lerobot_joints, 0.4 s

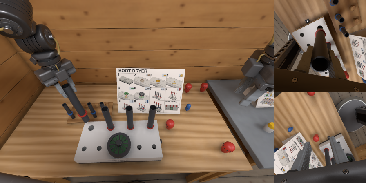R joints 144 39 -118 126 -73 37 91, 409 -269 426, 1 0 -100, -99 14 -1, 40. L joints 136 49 -127 123 -71 29 40, 420 334 342, -6 -8 -99, 88 -48 -2, 31. Torso joints 819. Base. Camera 129 11 696, 68 10 -73, 14 -99 0
{"right_j1.pos": 144.1, "right_j2.pos": 38.5, "right_j3.pos": -118.2, "right_j4.pos": 125.5, "right_j5.pos": -72.8, "right_j6.pos": 37.5, "right_j7.pos": 90.6, "right_grip.pos": 37, "left_j1.pos": 135.8, "left_j2.pos": 49.2, "left_j3.pos": -126.7, "left_j4.pos": 122.9, "left_j5.pos": -71.5, "left_j6.pos": 29.0, "left_j7.pos": 40.1, "left_grip.pos": 28, "t1.pos": 819.5, "forward.pos": 0.0, "left.pos": 0.0, "turn_left.pos": 0.0}

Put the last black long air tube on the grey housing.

{"right_j1.pos": 144.1, "right_j2.pos": 38.6, "right_j3.pos": -118.2, "right_j4.pos": 125.5, "right_j5.pos": -72.8, "right_j6.pos": 37.5, "right_j7.pos": 90.6, "right_grip.pos": 37, "left_j1.pos": 127.6, "left_j2.pos": 51.3, "left_j3.pos": -127.1, "left_j4.pos": 124.9, "left_j5.pos": -67.4, "left_j6.pos": 21.6, "left_j7.pos": 40.9, "left_grip.pos": 0, "t1.pos": 819.5, "forward.pos": 0.1, "left.pos": 0.0, "turn_left.pos": 0.0}
